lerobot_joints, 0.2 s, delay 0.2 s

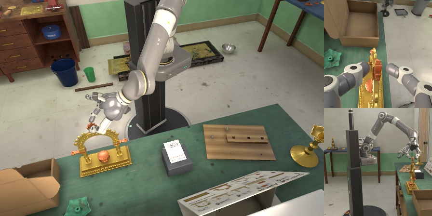R joints 18 27 -38 102 152 -54 18, 311 -571 298, -39 -64 -66, -89 46 8, 27, tips 0 -26 176, 30 124 157, 0 24 178, -30 122 159. Torso joints 726. Base. Camera 911 -705 960, -53 44 -72, 64 77 -1
{"j1.pos": 17.9, "j2.pos": 27.3, "j3.pos": -37.5, "j4.pos": 102.0, "j5.pos": 151.6, "j6.pos": -54.1, "j7.pos": 17.7, "grip.pos": 18, "thumb_x.pos": 0.0, "thumb_y.pos": -26.2, "thumb_z.pos": 176.0, "index_x.pos": 30.3, "index_y.pos": 124.2, "index_z.pos": 157.5, "middle_x.pos": 0.0, "middle_y.pos": 24.1, "middle_z.pos": 178.0, "ring_x.pos": -30.3, "ring_y.pos": 122.0, "ring_z.pos": 159.4, "t1.pos": 725.9, "forward.pos": 0.0, "left.pos": 0.0, "turn_left.pos": 0.0}

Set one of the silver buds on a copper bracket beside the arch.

{"j1.pos": 13.7, "j2.pos": 22.2, "j3.pos": -37.5, "j4.pos": 103.8, "j5.pos": 151.4, "j6.pos": -58.9, "j7.pos": 19.3, "grip.pos": 18, "thumb_x.pos": 0.0, "thumb_y.pos": -26.5, "thumb_z.pos": 175.9, "index_x.pos": 30.3, "index_y.pos": 124.6, "index_z.pos": 157.3, "middle_x.pos": 0.0, "middle_y.pos": 24.3, "middle_z.pos": 178.0, "ring_x.pos": -30.3, "ring_y.pos": 125.9, "ring_z.pos": 155.6, "t1.pos": 725.9, "forward.pos": 0.0, "left.pos": 0.0, "turn_left.pos": 0.0}
